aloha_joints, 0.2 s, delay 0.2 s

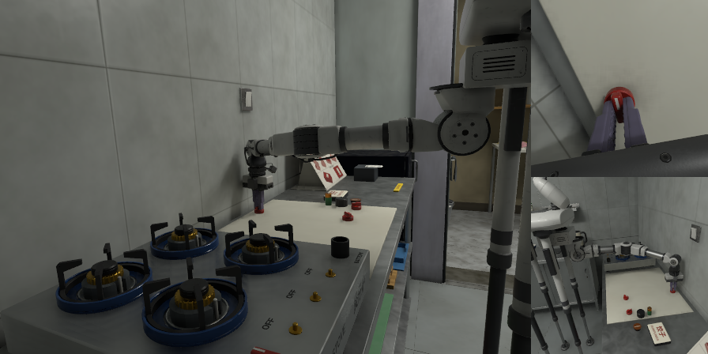R joints -10 88 97 53 88 83 54, 889 -192 35, 1 0 -100, -99 12 -1, 11. Torso joints 685. Base. Camera 293 923 372, 44 -88 -18, -90 -44 -5
[-0.172, 1.534, 1.685, 0.922, 1.539, 1.446, 0.938, 0.10, 0.685, 0.000, 0.000, 0.000]

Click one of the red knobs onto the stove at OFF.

[-0.228, 1.589, 1.663, 1.011, 1.514, 1.493, 0.878, 0.00, 0.685, 0.000, 0.000, 0.000]
